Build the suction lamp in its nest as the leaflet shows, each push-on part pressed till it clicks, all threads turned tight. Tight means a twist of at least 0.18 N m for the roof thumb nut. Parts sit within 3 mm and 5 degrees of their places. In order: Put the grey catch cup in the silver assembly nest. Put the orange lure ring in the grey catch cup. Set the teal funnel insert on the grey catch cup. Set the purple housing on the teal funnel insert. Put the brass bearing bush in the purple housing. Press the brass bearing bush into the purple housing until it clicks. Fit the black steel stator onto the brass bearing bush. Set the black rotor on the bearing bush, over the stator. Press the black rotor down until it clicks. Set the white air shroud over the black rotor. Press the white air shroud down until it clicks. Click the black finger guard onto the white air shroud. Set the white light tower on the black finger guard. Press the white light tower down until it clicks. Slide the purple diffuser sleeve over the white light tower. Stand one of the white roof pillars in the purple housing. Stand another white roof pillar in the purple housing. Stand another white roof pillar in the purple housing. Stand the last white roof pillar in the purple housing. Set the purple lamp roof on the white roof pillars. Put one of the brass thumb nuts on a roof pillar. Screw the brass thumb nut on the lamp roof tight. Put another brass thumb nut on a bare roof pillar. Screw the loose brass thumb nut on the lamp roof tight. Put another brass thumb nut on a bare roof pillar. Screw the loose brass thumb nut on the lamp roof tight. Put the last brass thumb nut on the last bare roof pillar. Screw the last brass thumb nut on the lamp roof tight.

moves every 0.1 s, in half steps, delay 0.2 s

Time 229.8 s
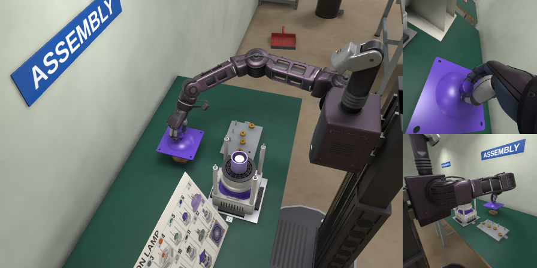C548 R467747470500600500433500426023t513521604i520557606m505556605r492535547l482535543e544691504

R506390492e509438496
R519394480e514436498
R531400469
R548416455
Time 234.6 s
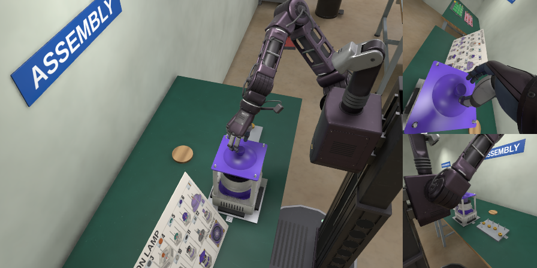C548 R521705420500600500432500427038t513515604i520565606m505565605r491534555l482533550e565637492

R514534588500466500500e513576598
R512546591500464500500e515586595
R513550590500464500500e522588585
R513548585500464500500
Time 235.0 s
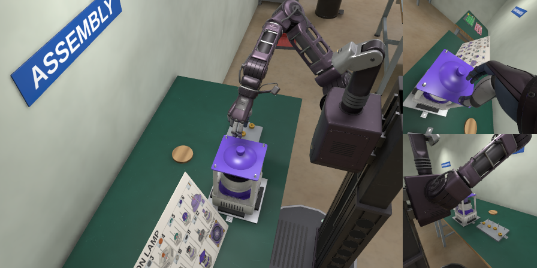C548 R524707436500600500450500414039t512513604i520565606m505565606r491534555l482533550e567649510

R514552579503464499500
R512558573503464499500
R510570565502464501500
R507578553502464501500e510556521
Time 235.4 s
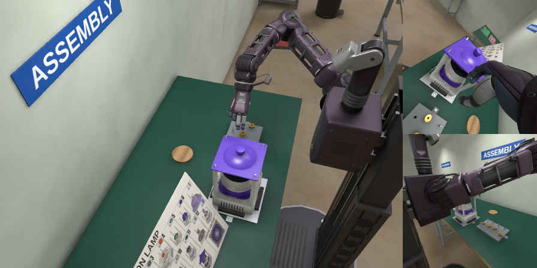C548 R527719455500600500474500403039t512513604i520565606m505565606r491534555l482533550e573668526

R507588539502466501500e501552512
R504594527502466501500e489556504
R502598514502468501500e481558497
R502600505500470500500e474556489
